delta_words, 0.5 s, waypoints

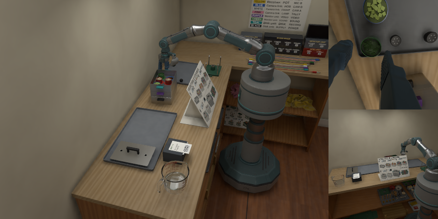R -19 1033 1994, 1 100 0, 73 -1 -68, 58. Base. Camera 1116, -2 58 82, 100 3 0

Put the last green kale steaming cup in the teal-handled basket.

R down 52 away 4 ccw 1 B500500500
